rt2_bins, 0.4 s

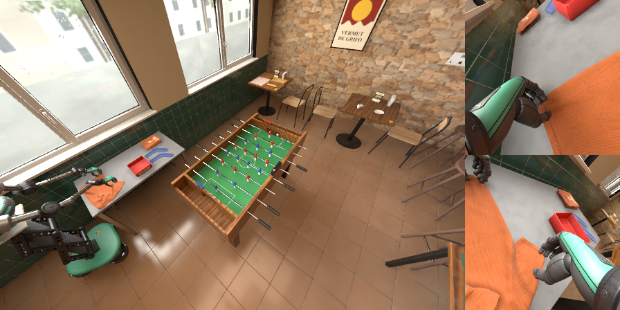R 588 26 86, 2 1 -100, 79 61 2, 33, tips 15 23 125, 21 71 126, 4 71 125, -13 72 121, -27 74 109. L 530 366 16, 1 0 -100, -99 -16 -1, 22, tips 16 -28 124, 21 -66 125, 4 -65 126, -13 -61 121, -28 -63 109. Base. Camera 796 -1573 1436, 48 46 -74, 64 -76 -6

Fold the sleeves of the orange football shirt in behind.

0 129 128 129 128 128 128 168 128 128 128 128 128 128 128 128 128 128 128 128 128 128 128 129 127 128 128 128 128 198 128 127 129 128 129 128 128 128 128 128 129 128 128 129 128 128 128 128
